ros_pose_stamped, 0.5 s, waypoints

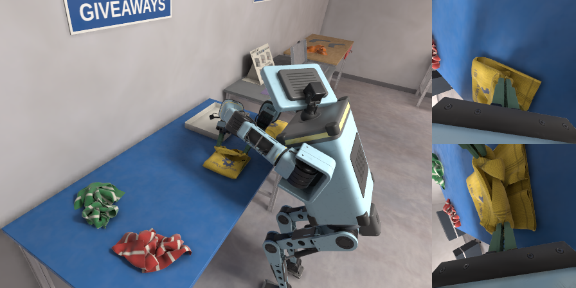R 398 12 863, 14 66 -73, 1 -74 -67, 4. L 549 31 862, -6 57 -82, 0 -82 -57, 3. Base. Camera 3 1149 1694, 37 -74 -56, -87 -50 8
right_pose: {position: {x: 0.3980, y: 0.0119, z: 0.8626}, orientation: {x: -0.931, y: 0.024, z: -0.068, w: 0.358}}
right_gripper: {position: 0.0040}
left_pose: {position: {x: 0.5489, y: 0.0311, z: 0.8619}, orientation: {x: -0.953, y: -0.010, z: 0.027, w: 0.301}}
left_gripper: {position: 0.0027}
base: {forward: 0.0000, left: 0.0000, turn_left: 0.000}

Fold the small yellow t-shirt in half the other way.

right_pose: {position: {x: 0.3969, y: 0.0115, z: 0.8567}, orientation: {x: -0.931, y: 0.023, z: -0.069, w: 0.357}}
right_gripper: {position: 0.0059}
left_pose: {position: {x: 0.5495, y: 0.0251, z: 0.8567}, orientation: {x: -0.956, y: -0.010, z: 0.025, w: 0.291}}
left_gripper: {position: 0.0057}
base: {forward: 0.0000, left: 0.0001, turn_left: 0.000}
